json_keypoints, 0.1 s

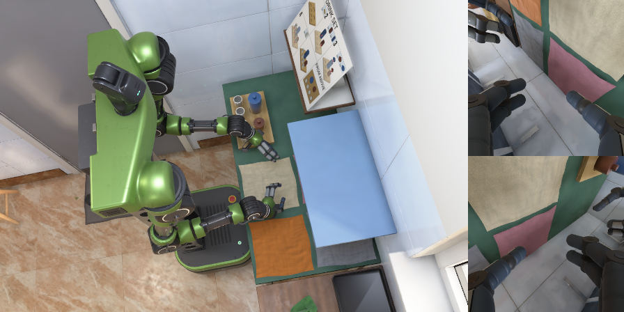R 414 -93 155, 52 64 -57, -20 74 64, 52, tips 0 -35 146, 12 34 146, -12 34 147. L 428 80 174, 59 -64 -49, 9 65 -75, 52, tips 0 35 145, 12 -34 146, -12 -34 146. Base. Camera 350 -612 1825, -6 40 -91, 98 -16 -13
{"right": {"points": [352.4, -168.9, 224.0, 421.6, -119.1, 132.2, 407.2, -66.0, 178.4], "thumb": [0.0, -34.8, 145.6], "index": [11.5, 34.5, 146.2], "middle": [-11.5, 33.9, 146.5]}, "left": {"points": [357.8, 157.0, 232.3, 431.5, 103.3, 146.4, 425.2, 56.2, 200.7], "thumb": [0.0, 35.3, 144.9], "index": [11.5, -33.9, 146.3], "middle": [-11.5, -33.9, 146.4]}, "base": [0.0, 0.0, 0.000]}

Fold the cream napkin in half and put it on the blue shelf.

{"right": {"points": [355.9, -163.1, 218.4, 417.3, -114.6, 120.8, 393.8, -59.4, 159.4], "thumb": [0.0, -34.4, 145.6], "index": [11.5, 34.1, 146.2], "middle": [-11.5, 33.4, 146.5]}, "left": {"points": [361.6, 150.4, 226.0, 426.5, 95.6, 134.0, 409.9, 44.2, 180.5], "thumb": [0.0, 34.9, 145.1], "index": [11.5, -33.6, 146.2], "middle": [-11.5, -33.6, 146.3]}, "base": [0.0, -0.1, 0.000]}
